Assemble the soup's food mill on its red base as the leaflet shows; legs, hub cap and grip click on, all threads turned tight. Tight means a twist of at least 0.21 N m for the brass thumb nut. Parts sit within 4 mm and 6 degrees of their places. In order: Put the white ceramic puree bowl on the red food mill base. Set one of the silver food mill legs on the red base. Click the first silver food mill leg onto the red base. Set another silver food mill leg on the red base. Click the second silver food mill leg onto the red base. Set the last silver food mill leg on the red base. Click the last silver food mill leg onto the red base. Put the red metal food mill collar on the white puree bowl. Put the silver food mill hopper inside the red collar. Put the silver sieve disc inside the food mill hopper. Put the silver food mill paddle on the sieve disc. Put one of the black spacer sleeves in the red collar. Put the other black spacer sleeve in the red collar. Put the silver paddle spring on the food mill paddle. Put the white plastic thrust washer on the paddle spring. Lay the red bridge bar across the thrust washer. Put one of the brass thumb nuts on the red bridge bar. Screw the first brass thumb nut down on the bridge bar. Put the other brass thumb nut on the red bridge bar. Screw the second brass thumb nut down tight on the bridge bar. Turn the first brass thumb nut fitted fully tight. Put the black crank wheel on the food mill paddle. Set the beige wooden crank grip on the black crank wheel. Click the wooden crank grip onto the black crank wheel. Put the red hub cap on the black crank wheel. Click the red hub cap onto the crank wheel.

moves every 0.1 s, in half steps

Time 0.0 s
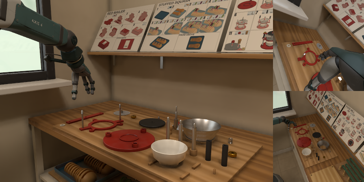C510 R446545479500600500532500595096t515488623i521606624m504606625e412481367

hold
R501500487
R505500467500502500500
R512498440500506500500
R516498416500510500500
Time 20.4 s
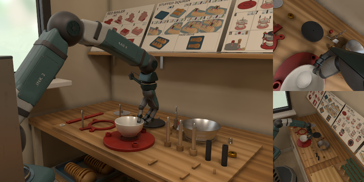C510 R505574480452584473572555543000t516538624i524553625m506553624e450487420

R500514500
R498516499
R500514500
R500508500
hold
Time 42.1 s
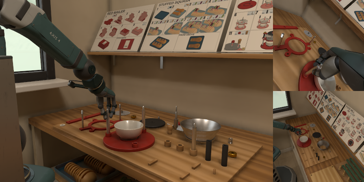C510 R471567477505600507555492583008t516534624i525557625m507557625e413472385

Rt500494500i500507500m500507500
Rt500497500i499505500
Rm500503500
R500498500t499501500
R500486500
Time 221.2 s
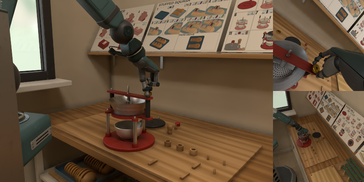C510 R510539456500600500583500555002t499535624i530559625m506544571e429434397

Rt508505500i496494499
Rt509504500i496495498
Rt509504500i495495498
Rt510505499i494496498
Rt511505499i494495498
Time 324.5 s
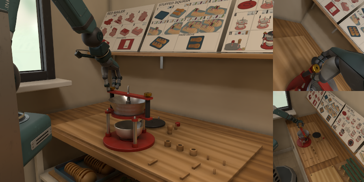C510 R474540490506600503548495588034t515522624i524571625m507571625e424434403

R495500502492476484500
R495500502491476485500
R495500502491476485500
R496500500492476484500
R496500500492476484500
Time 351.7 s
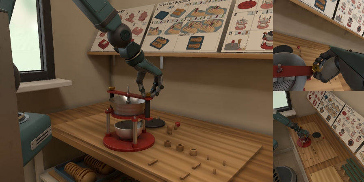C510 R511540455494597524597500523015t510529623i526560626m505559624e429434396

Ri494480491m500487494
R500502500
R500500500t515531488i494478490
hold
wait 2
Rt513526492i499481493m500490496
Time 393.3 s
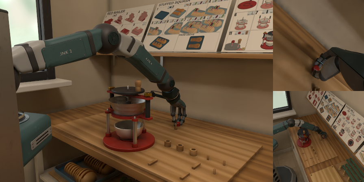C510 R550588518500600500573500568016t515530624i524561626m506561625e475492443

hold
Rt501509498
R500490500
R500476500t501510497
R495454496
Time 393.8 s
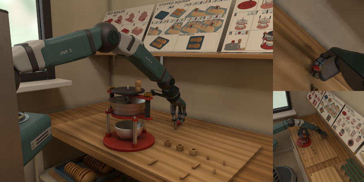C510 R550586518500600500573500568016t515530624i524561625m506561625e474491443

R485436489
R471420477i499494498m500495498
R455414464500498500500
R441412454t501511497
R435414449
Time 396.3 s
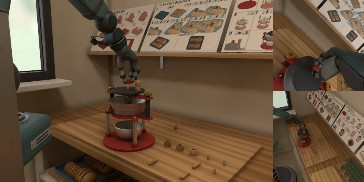C510 R492530473500600501570499571016t515530624i524561625m507561625e422433395

R500506500
R500506500
R500506500
R500506500
R500510500
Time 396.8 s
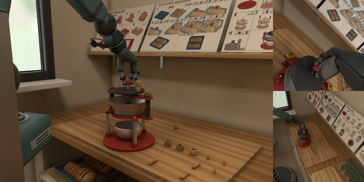C510 R492532473500600502571498571016t515530624i524561625m507561625e422433395

R500516500
R500520500
R500516500
hold
hold
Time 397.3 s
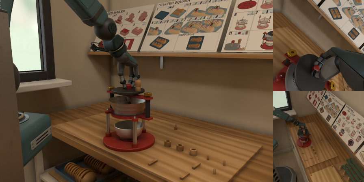C510 R492535473500600502571498571015t515530624i524561625m507561625e424433397

Rt501509498i499496499m499496499
Rt500503500i500498500m500499500
R500500500t500499500i500501500m500501500
Rt500497500i500503500m501503500
Rt500495500i500505500m500505500
Rt500493500i500509500m500509500
Rt500496500i500507500
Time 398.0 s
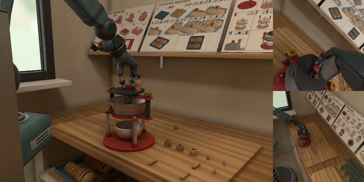C510 R492535473500600502571498571024t515526624i524565625m507565625e424433397

Ri500504500m500504500
R500498500
R500490500
R500480500
R500478500
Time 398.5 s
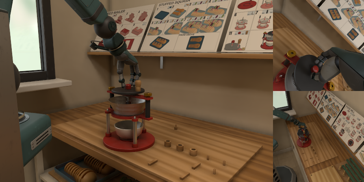C510 R492534473500600502571498571033t515523624i524571625m507571625e423433396

R498482499
R499488502
hold
R500500500
Rt500505500i500495500m500495500
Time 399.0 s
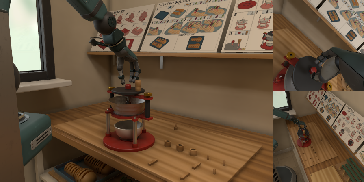C510 R492530473500600502571498571032t515523624i524570625m507570625e422433395

hold
Rt500505500i500495500m500495500
Rt500504500i500495500m500495500
Rt500504500i500495500m500495500
Ri500495500m500495500
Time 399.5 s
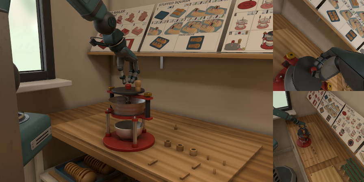C510 R492530473500600502571498571017t515530624i524562626m507562625e422433394

Rt500503500i500494500m500495500
Rt500504500i500494500m500495500
Rt500504500i500494500m500495500
Rt500504500i500494500m500495500
Rt500504500i499494500m500495500
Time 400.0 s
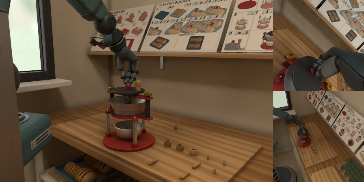C510 R492530473500600502571498571003t515535624i524553626m507554626e422433394

Rt500504500m500495500
Rt500504500
Rt500504500
Rt500504500
Rt500502499i500499499m500499499
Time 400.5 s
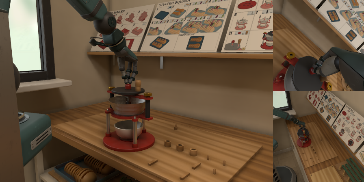C510 R492530473500600502571498571000t516540625i524551626m507551626e422433394

Rt500506498i499497498m499497498
Rt500505498
Rt500503499i500498499m500498499
R500502500
R500506500499502502500i500498500
R500510500
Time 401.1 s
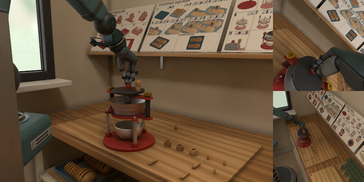C510 R492531473500600502571499570000t515541624i524550625m507550625e422433395

R500512500
R498516499500500500500t500506499i499497499
R498520499t501511496i498495497m499496498
R500524500t502515494i498493497m499494497
R500526500
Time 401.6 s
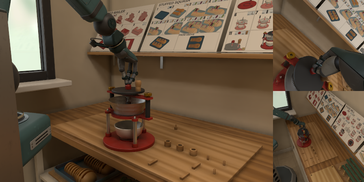C510 R492531473500600503571498570000t515541624i524550625m506548624e422433395

R501526498
Rt502514495
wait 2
R501510498
R500496500t501513495i497493497m500496498
R501480503t500497501i500506502m501510503
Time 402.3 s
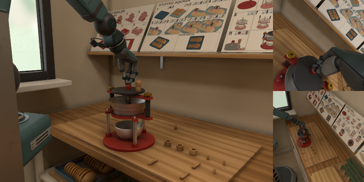C510 R492531473499600502571499570000t515543623i524549625m506549624e422433395

R496462505500498500500t499467504i502534504m502537505
R476454520501492498500t500452501i501550500m501550502
R457452541501484498500t500452498i499543497m499544499
R441448558498478499500i498528495m498526496
R428448568498474499500
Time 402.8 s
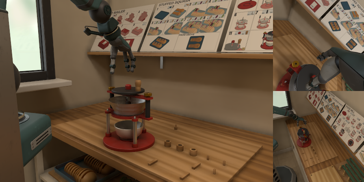C510 R484519481500600502563498577093t515492624i524599627m507603627e418432391

R428452569500474500500
R432458563500478500500i500503499
R448468547500484500500
R463478532500488500500
R480488517
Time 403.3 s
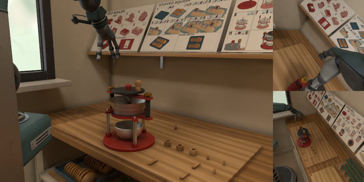C510 R470509494501600501549499587096t515488623i524606624m506607625e417432392

hold
R497500503
hold
hold
hold
R500502500
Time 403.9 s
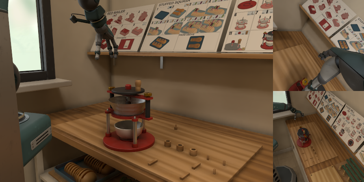C510 R468508495500600501547499588096t515488623i524606624m506607625e417432392

hold
hold
R499500502
hold
R500500500
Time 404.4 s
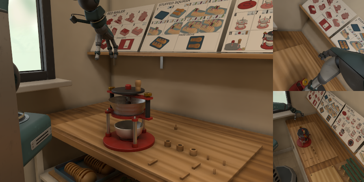C510 R468508496500600501547499588096t515488623i524606624m506607625e418432393

hold
hold
hold
hold
hold
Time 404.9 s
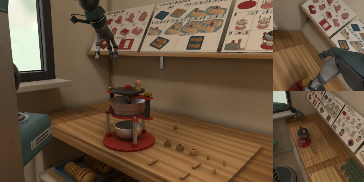C510 R468508496500600501547498588096t515488623i524606624m506607625e418432393

done
